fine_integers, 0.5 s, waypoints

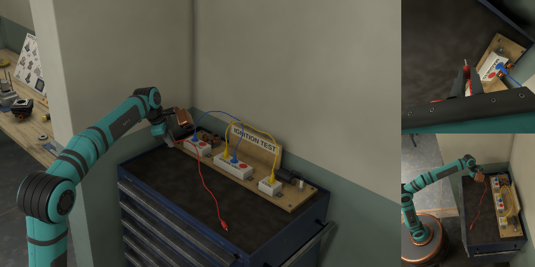R 764 206 99, 38 -14 -91, 78 58 24, 12. Camera -224 -867 991, 63 59 -50, 69 -73 1
76366,20649,9948,12798,24066,827,1237

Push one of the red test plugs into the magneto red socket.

83580,18535,11756,7926,22959,-579,0
